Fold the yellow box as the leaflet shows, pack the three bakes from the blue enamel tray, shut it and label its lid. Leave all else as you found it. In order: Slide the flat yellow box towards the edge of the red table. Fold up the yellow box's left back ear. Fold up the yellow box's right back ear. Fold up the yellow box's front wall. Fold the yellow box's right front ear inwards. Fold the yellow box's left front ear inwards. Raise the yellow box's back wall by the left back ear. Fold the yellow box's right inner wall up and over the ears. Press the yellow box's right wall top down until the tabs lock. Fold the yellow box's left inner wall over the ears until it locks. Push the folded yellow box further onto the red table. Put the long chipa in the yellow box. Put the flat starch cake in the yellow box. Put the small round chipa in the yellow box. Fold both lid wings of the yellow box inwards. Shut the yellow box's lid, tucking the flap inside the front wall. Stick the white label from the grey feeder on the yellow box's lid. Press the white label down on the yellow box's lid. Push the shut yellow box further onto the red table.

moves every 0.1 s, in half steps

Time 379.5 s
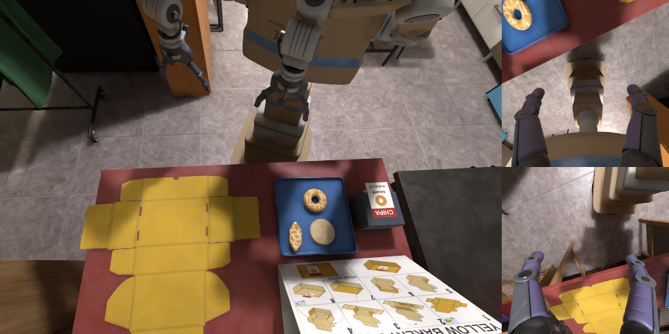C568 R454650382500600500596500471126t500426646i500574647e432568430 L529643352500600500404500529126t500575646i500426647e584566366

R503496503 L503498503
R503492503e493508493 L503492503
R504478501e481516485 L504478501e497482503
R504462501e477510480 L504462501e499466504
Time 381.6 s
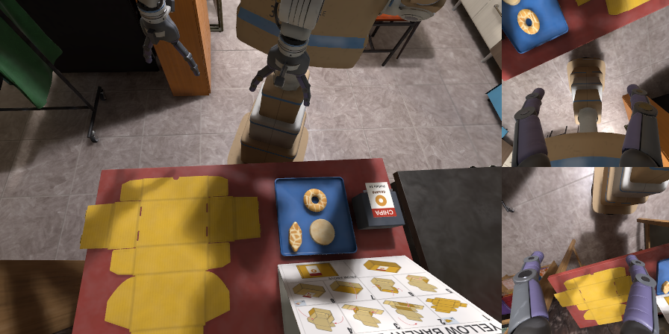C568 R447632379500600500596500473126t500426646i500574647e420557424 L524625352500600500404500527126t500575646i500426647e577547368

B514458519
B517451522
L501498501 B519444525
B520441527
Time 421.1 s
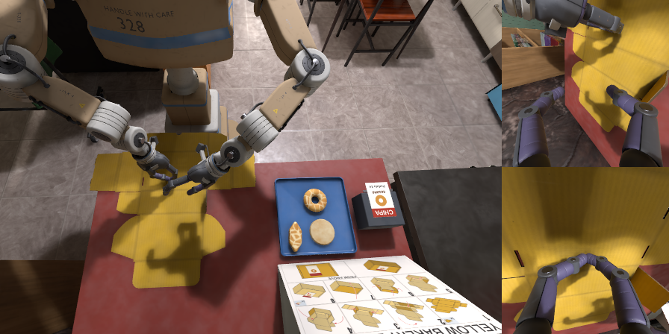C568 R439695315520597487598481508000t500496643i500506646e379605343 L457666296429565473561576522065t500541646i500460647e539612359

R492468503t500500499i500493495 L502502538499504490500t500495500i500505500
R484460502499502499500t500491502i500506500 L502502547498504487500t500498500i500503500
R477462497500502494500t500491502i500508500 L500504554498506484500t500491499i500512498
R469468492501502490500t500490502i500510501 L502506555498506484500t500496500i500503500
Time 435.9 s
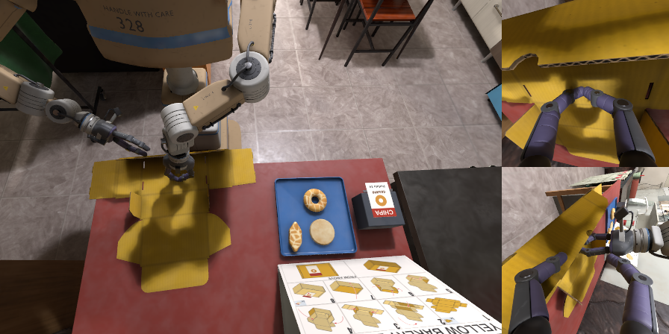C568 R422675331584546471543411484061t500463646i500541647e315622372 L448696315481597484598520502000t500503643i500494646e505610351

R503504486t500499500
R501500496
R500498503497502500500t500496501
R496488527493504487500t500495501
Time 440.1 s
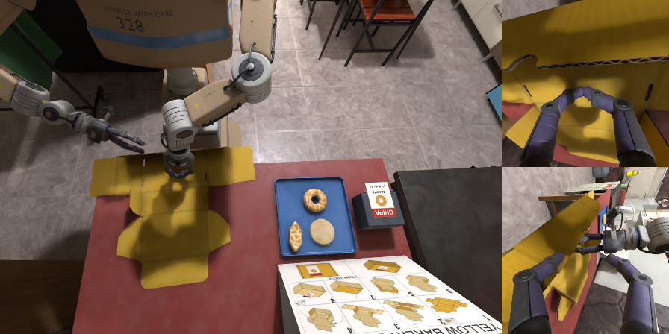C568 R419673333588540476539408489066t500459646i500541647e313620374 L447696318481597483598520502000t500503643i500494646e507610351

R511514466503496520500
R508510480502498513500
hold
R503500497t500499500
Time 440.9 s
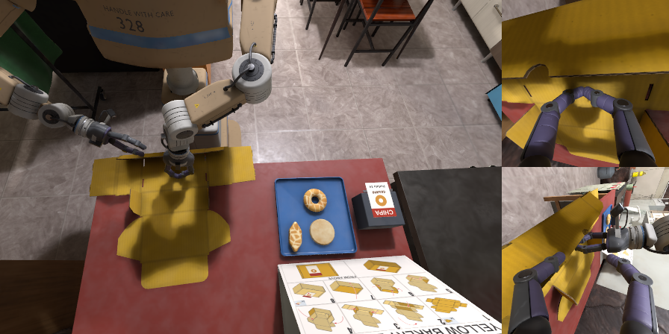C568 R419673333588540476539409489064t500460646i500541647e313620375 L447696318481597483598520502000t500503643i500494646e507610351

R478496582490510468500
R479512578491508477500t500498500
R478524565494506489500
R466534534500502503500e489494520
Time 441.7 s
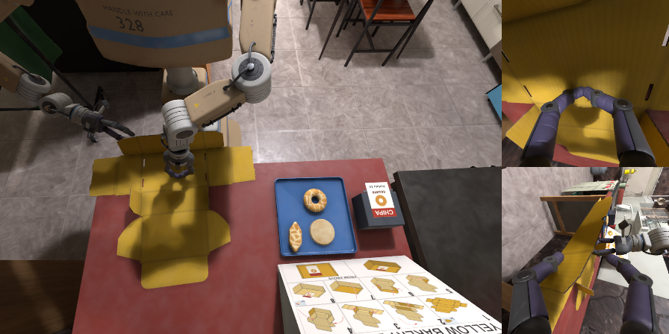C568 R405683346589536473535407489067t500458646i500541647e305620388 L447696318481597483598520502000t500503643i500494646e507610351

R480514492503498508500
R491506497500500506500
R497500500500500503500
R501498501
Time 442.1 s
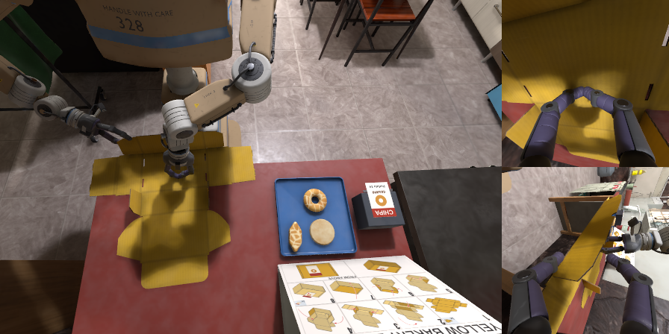C568 R401686345588541474539409488067t500458646i500541647e305619388 L447696318481597483598520502000t500503643i500494646e507610351

hold
hold
hold
R501494496500498500500
R503490489
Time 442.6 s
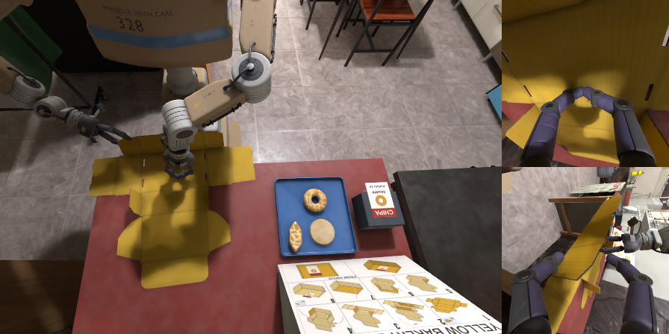C568 R401685344588540474539409488067t500458646i500541647e305619387 L447696318481597483598520502000t500503643i500494646e507610351

R503488477500496500500
R504486470500492500500
R510484462499484501500
R519484457499476501500t500501500
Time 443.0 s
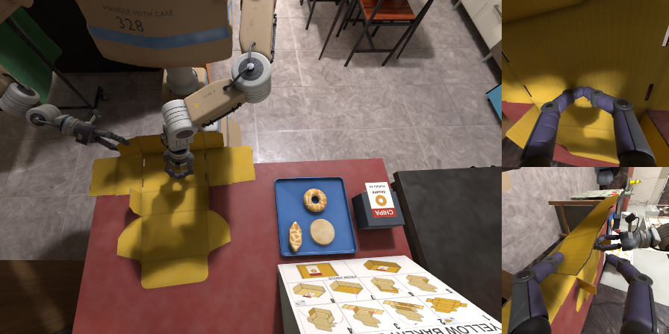C568 R403683337590540482540409492067t500458646i500541647e307618383 L447696318481597483598520502000t500503643i500494646e507610351

R529484456500474500500
R541486462500472500500
R548488471499472501500
R554490483499470501500
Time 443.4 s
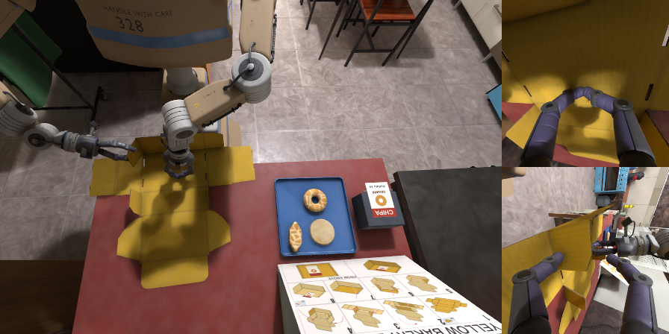C568 R411681330591540500540409500067t500458646i500541647e315619371 L447696318481597483598520502000t500503643i500494646e507610351

R555494498500468500500
R555496509500466500500
R551500519499466501500t500502500
R545504528499466501500
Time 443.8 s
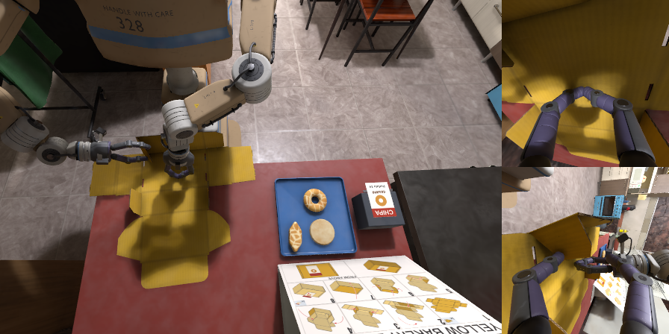C568 R421681333589540522539409510066t500459646i500541647e328619359 L447696318481597483598520502000t500503643i500494646e507610351

R534506531500470500500
R524506530501476501500
R513502521501486501500
R507498507500494500500
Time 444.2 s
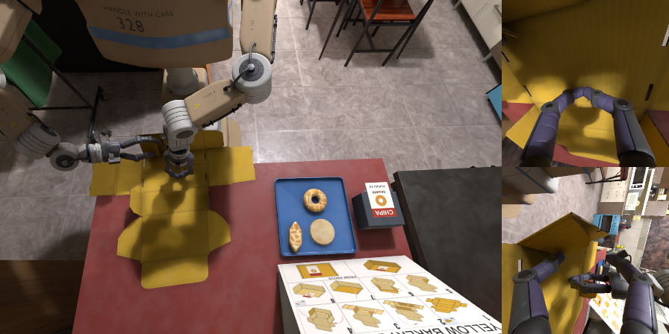C568 R425682338584540535537409515065t500460646i500541647e336619354 L447696318481597483598520502000t500503643i500494646e507610351

R506494480t500500501
R508490455t500499501
R510490448
R510492459t500499500
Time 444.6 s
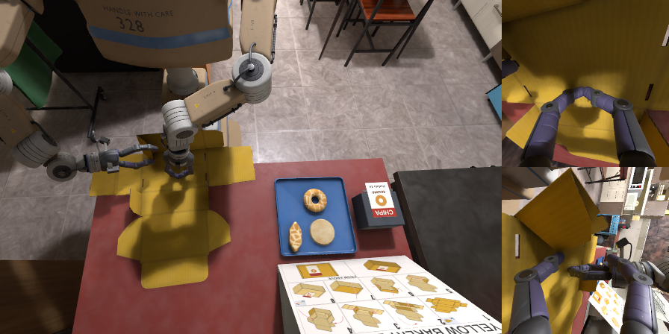C568 R427681329584540536537408515066t500459647i500541647e342618350 L447696318481597483598520502000t500503643i500494646e507610351

R507492470499500501500
R504494482t500500499
R503496491
hold
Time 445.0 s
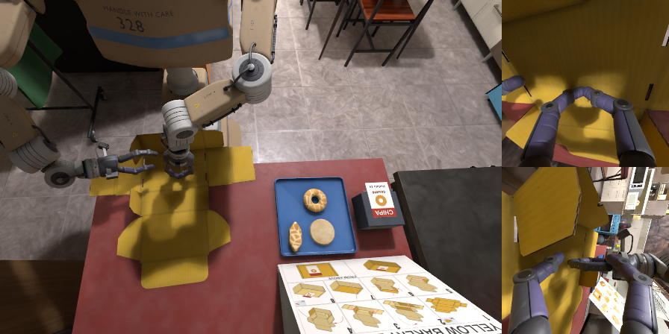C568 R427680325584541536537409516066t500459646i500541647e347617348 L447696318481597483598520502000t500503643i500494646e507610351

hold
hold
hold
hold
R501496501499502504500t500501500i500499500 L504504513
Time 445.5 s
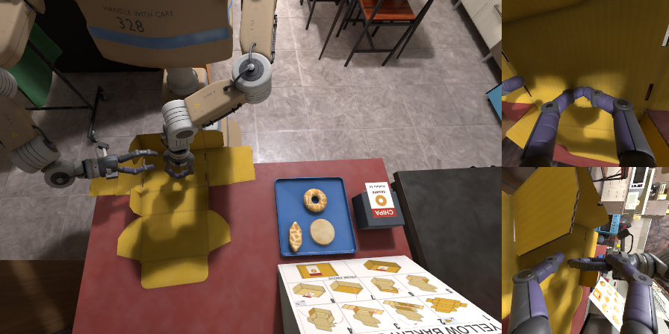C568 R427680325584541535538409516066t500459646i500541647e347617348 L447696318481597483598520502000t500503643i500494646e507610351

R500496497497502509500 L507490516i500534478
R500496494494504511500t500505500i500492499 L509470514t500488493i500526484
R501496490492506517500i500495500 L510448513t500500499i500508495
R500496489489508523500t500504500i500494500 L519438518500498506500t500509502i500494500e534466494
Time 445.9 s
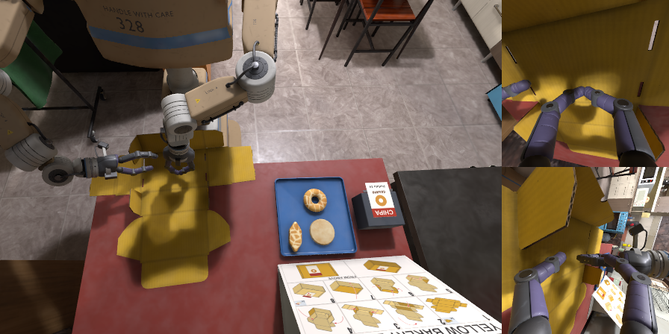C568 R427681323582549531545413518057t500462646i500536646e345614348 L448690320481597484598519502000t500505644i500494646e509607351

R501496484489510526500t500512498i500484497 L528434522500496511500t500510503i500492501
R503498486489510528500t500504500i500495500e504464490 L544444532499492518500t500510502i500490501
R506496486489510528500t500511498i500485497e510462490 L558454538497490525500t500507501i500492501
R508496489487510527500t500499501i500503501 L567460543496488533500t500506500i500493500
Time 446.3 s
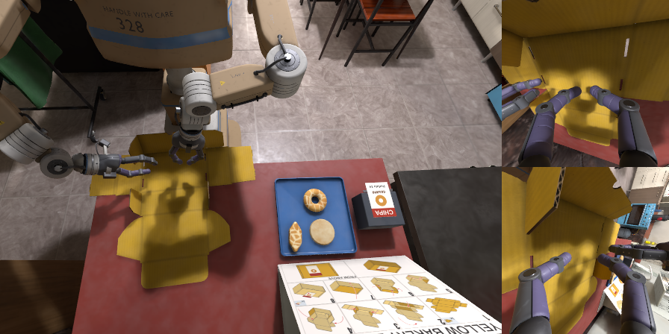C568 R427681319572566521563425520040t500470645i500527645e345607346 L456678326470593481595532507014t500516646i500485647e528604353

R511500491487510527500t500502501i500501501 L568462545496486535500t500505500i500494500
R513502493487510530500 L568464548496486535500t500505500i500495500
R516502496489510528500t500504501i500498501 L567468549495486537500t500505500i500494500
R518502498489508528500t500506498i500491498 L561476555496484541500t500505500
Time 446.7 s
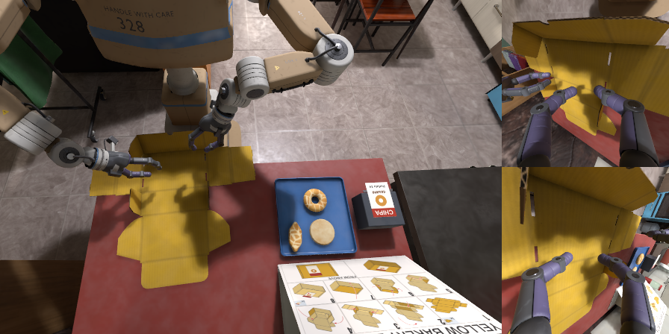C568 R429682317559580510578441521038t500473646i500527646e349602344 L470671335450582473583555514027t500522646i500479647e556608369

R520504500487508527500t500504500i500496500 L558486560495484545500t500505500i500494500
R523504503487510527500t500504499i500496499 L556494566493482550500t500504500
R524504501487510527500t500510498i500488497 L554500570490480552500t500505500i500494500
R523506503487510527500t500501500i500498500 L550508566492480551500t500504500i500496500
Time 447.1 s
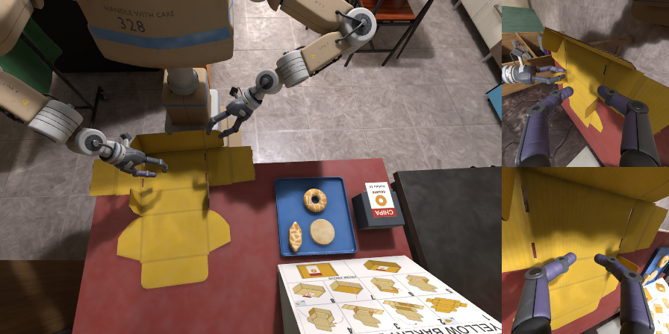C568 R434684316542591500589459520024t500479645i500520645e360598342 L481669348430561462557579521038t500528646i500473647e576611402

R523506503487510527500t500507498i500489497 L544518558492482545500t500506500i500495500
R518508501489508523500t500501502i500501503 L529540542492486531500t500504500i500496500
R516512501492506520500t500504499i500495499 L512560525494492517500t500505500i500494500
R510514501494506514500t500500502i500501503 L496570513
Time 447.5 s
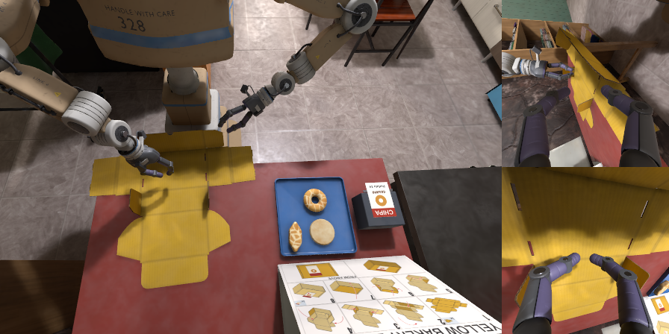C568 R438686316526596491596476517014t500484645i500514646e373596341 L487676356422542453535591522049t500533646i500468647e578613415

R507514501496504510500t500502499i500497499 L486564506499498501500t500505500i500494500
R503516503t500509497i500487495 L472544503t500504500e481542476
R500518503t500503501i500496501 L459520499t500506500i500495500
R497518503 L453506496i500496500
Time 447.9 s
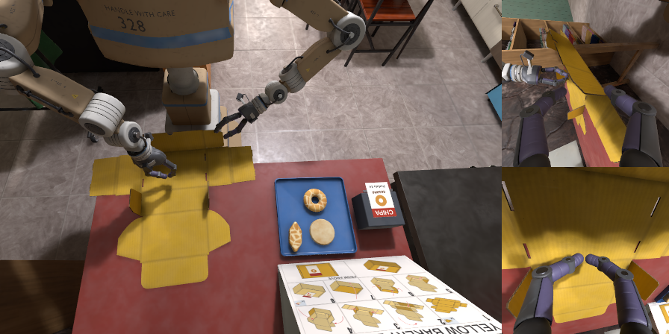C568 R439690316521597489597481516000t500490644i500506643e378598342 L482686356422540452534592521060t500539646i500462647e575622411

R497516503t500500502i500502503 L456502496
R499510504t500504501i500497501 L470500499
Rt500505500i500495500
Rt500505500
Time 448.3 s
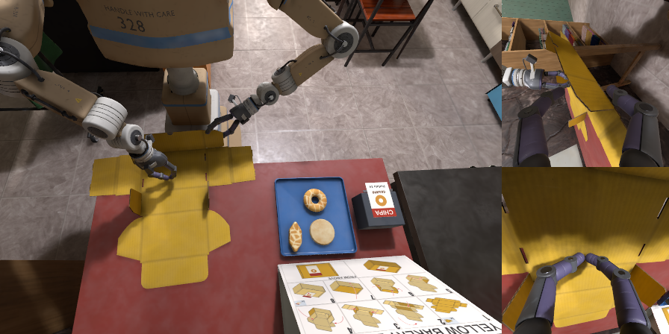C568 R439693316521597489597481516000t500491646i500507647e379600342 L476687355422541452535591521065t500541646i500459647e572626408

Rt500505498i500493497
Rt500513494i500482491
Rt500507497i500489495
Rt500503499i500494498
hold
R496496501i500495498 L496498501
R493496501t500503498
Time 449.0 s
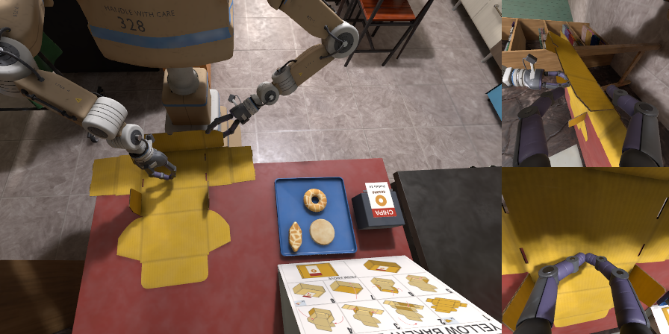C568 R439693316521597489597481516000t500493646i500506647e379600342 L476687355422541452535591522065t500541646i500459647e572626408

L496498501
hold
R499498501i500495498
Rt500503499
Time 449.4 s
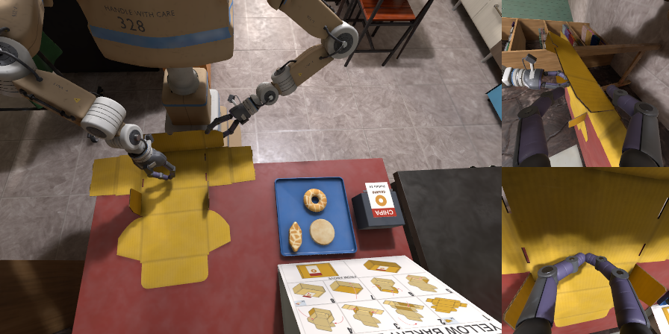C568 R438693316521597489597481516000t500493646i500506647e378600342 L476687355422541452535591522065t500541646i500459647e572626408

R497504503i500496498
R496514504
R496520504 L497496500
R497520503t500503498e510510501 L497492494
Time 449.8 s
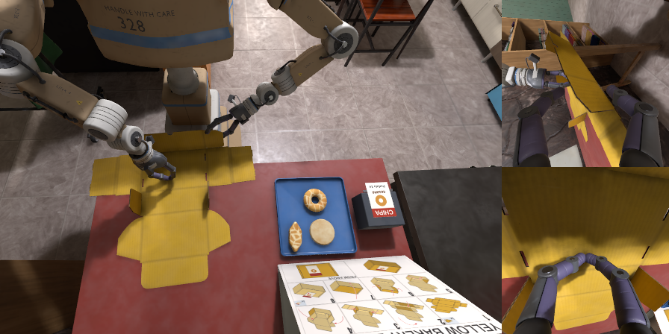C568 R438695316521597489597481516000t500493646i500506647e378601342 L476687355422541452535591522065t500541646i500459647e572626408

R497520503t500505497i500490495 L500486483500502500500
Rt500512493i500476486 L505480466500508500500
Rt500520488i500465476 L504478453500516500500
Rt500521488i500465476 L497478449500522500500
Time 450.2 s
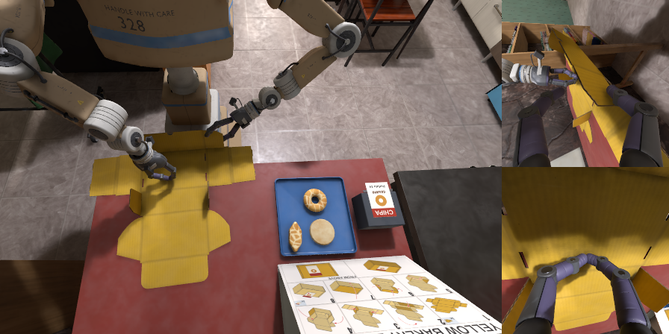C568 R438696316521597488597480516000t500496643i500506645e379601342 L476684349419540457536591519066t500542646i500459647e573624404

R499514504t500520489 L485478452500526500500
L476480456500526500500
Rt500497503i500499501 L466482461500526500500
L457486466499528499500t500498500
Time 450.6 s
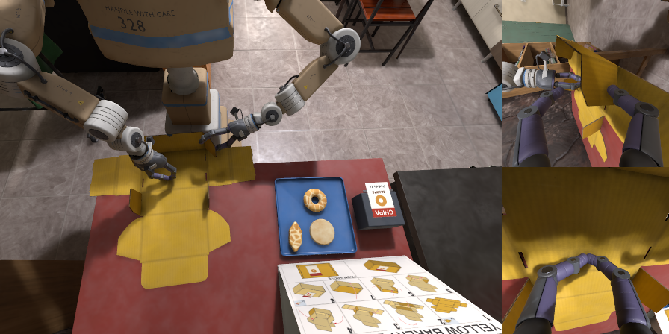C568 R438696316522597488597480516000t500497643i500506645e379601342 L473681341413540470538592514067t500543646i500459647e569624394

Rt500498503i500498501 L450492479499532499500
Rt500499503 L448496490500534500500
Rt500499501i500494498 L448498502500532500500
Rt500508496i500479489 L451502510500532500500
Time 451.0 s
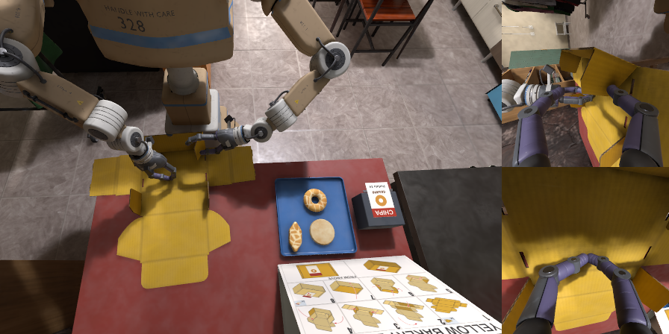C568 R438696316521597488597480516000t500497644i500508646e379601342 L462680338409540493540592503066t500542646i500459647e560625381

Rt500516490i500467479 L455506517499532499500t500498500e454494447
Rt500519489i500465477 L465508521499528499500
R499514504499500501500 L478506517500518500500
L489502511500510500500
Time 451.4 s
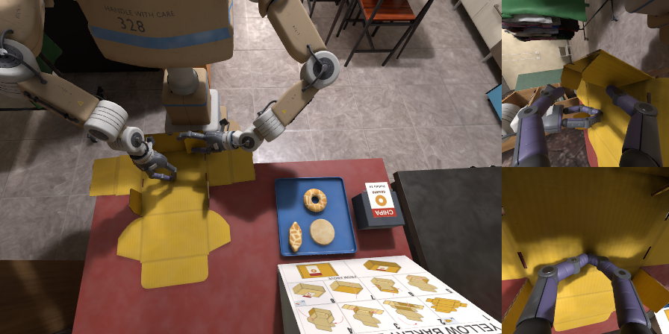C568 R438696316522597488597480516000t500497643i500507645e379601342 L455682342409540511540592495064t500540646i500459647e552624372

L507496499501494499500
L532488481501472499500t500500501
L554484477500458500500
L564488487500454500500t500501500
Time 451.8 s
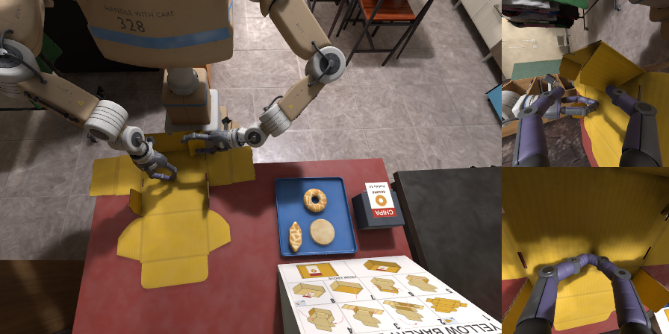C568 R438696316522597488597480516000t500497643i500507645e379601342 L460680339409541497541591502064t500540647i500459647e559624379

R496514504 L559494500500462500500t500501500
L550498507499474501500
L535500510499486501500t500501500
L523500508500492500500
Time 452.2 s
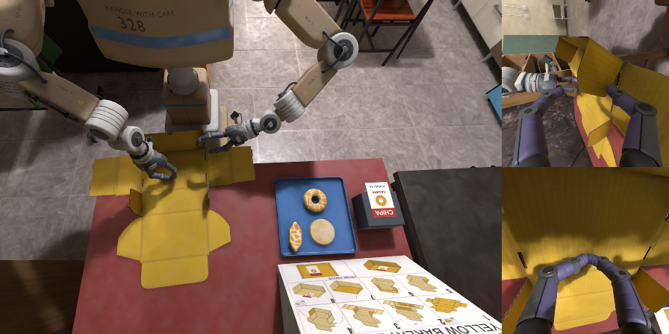C568 R438696316522597488597480516000t500497643i500507645e379601342 L471680339411541478539591510065t500541647i500459647e568623391

L511498506
hold
hold
hold
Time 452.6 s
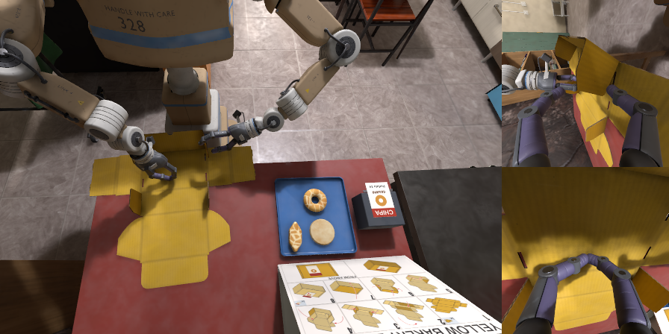C568 R438696316522597488597480516000t500497643i500507645e379601342 L473680339412541477539591510066t500542646i500459647e569622392

L500490500t500499500i500501500
L504478499500500497500t500500499
L508464497500500494500t500495499i500508499
L508456491501500490500t500495500i500505500
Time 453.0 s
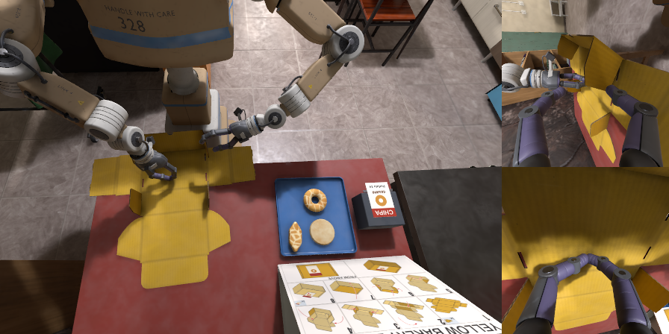C568 R438696316522597488597480516000t500497643i500507645e379601342 L475675339413543477542590511060t500539646i500463646e570620393

L501460470503502472500t500494500i500508499
L491468449504504453500t500486498i500518497e474454427
L488476435502502443500t500497500i500505500e451442399
L488480429502502441500t500490499i500513498e430440389
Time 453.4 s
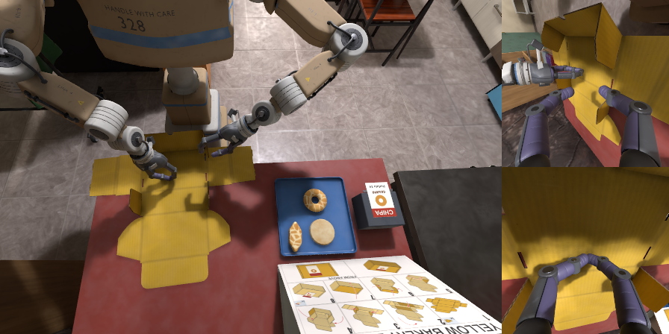C568 R438696316522597488597480516000t500498643i500507645e379601342 L474670328431569479568572511039t500530645i500474645e565611380

L491488429502502443500t500502501i500495502e416442395
L491494429501502448500i500498501e402446403
L494502432501502453500t500501501e398448416
L494508435503502458500t500496501i500501501
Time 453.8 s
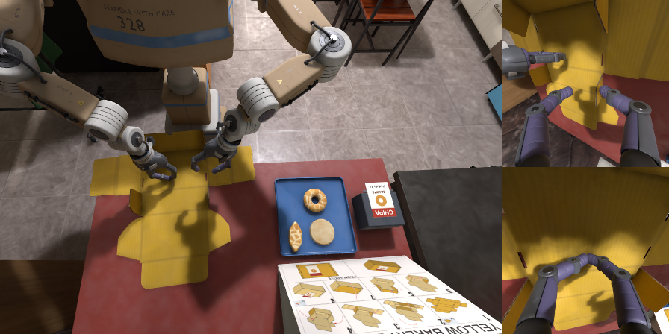C568 R438696316522597488597480516000t500498643i500507645e379601342 L474670313457589481589545511040t500529646i500473646e548600361

L497514435503500463500t500494499i500509498
L497516435501500465500t500496500i500504500
L497518443500500469500t500495499i500507499
L497514452500500475500t500490498i500512497
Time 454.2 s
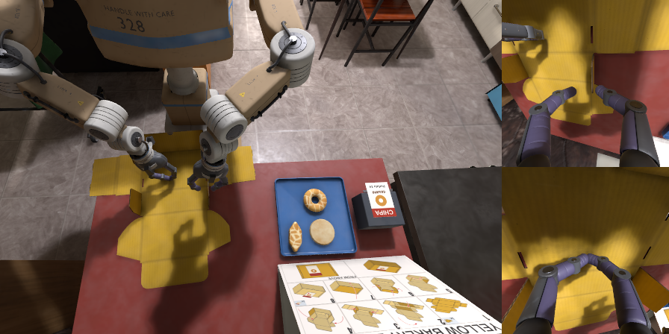C568 R438696316522597488597480516000t500498643i500507645e379601342 L474674300479596483597523511027t500523646i500479646e526594351

L498510465500500480500t500498500i500502500
L497506477498500487500t500502501i500496501
L497502492
hold
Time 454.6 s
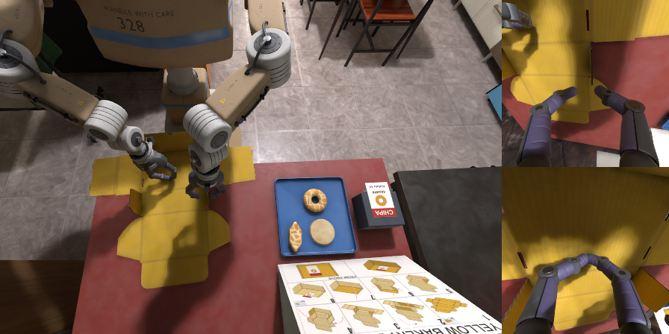C568 R438696316522597488597480516000t500498643i500507645e379601342 L474675295486597483598516511027t500522646i500479646e514593350

hold
hold
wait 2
L501498504
L501500504
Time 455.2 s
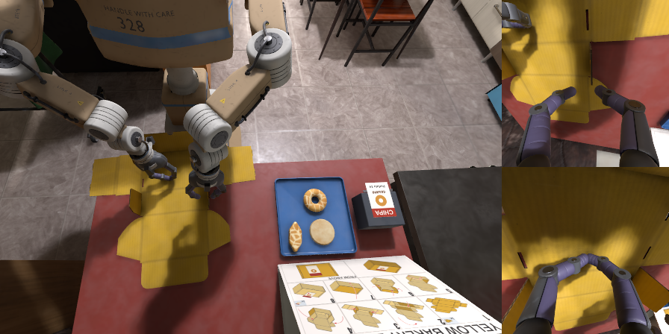C568 R438696316522597488597480516000t500498643i500507645e379601342 L474676295486597482598516511028t500523646i500478646e515594350

hold
hold
hold
L500504503
L500514503
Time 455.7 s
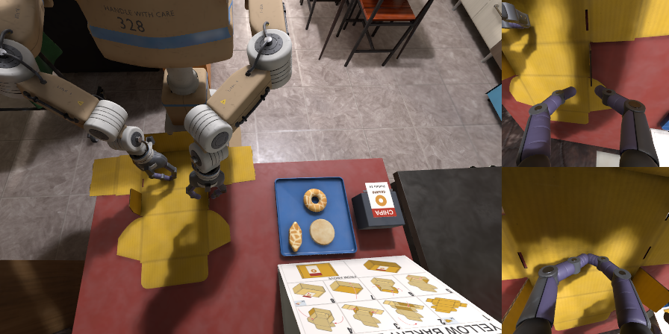C568 R438696316522597488597480516000t500498643i500507645e379601342 L474677295486597483598516511028t500523646i500478646e515594350

L503524503
L503532503
L504544501501500499500
L504546501t500499500
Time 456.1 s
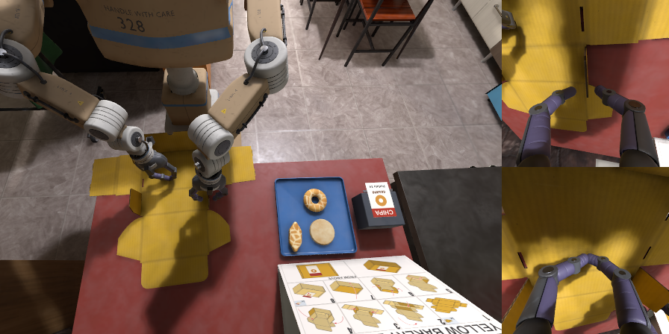C568 R438696316522597488597480516000t500498643i500507645e379601342 L475685295486598484598515511028t500523646i500478646e514598350

L503532503t500496499i500505499
Lt500497500i500503501
Lt500495499i500506499
Lt500497501i500503501
